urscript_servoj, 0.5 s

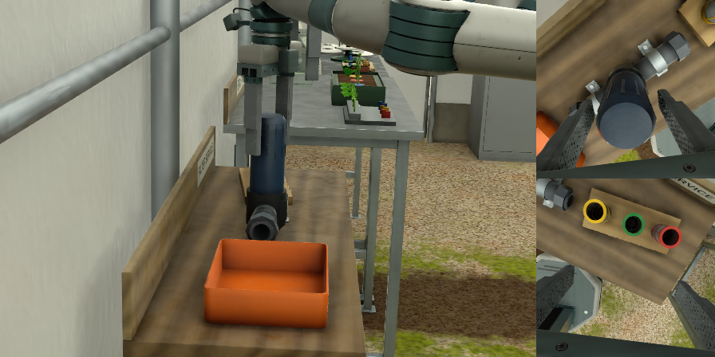R joints 122 66 -102 115 -71 100 -131, 488 -391 1063, 0 0 -100, 0 -100 0, 128. L joints 95 -4 -83 70 92 -97 -152, 621 -136 977, 0 0 -100, -72 -69 0, 81. Torso joints 636. Camera 1003 1252 1297, -26 -93 -26, -97 26 3
servoj([2.1308, 1.1542, -1.7774, 2.0077, -1.2386, 1.7530, -2.2808]) # right
rq_move(0) # right
servoj([1.6588, -0.0676, -1.4556, 1.2200, 1.6099, -1.6998, -2.6577]) # left
rq_move(94) # left
set_torso([0.636])

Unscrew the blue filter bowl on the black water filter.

servoj([2.1318, 1.1537, -1.7770, 2.0064, -1.2375, 1.7544, -2.2814]) # right
servoj([1.6666, -0.0721, -1.4631, 1.2112, 1.6210, -1.6987, -1.9848]) # left
rq_move(159) # left
set_torso([0.635])
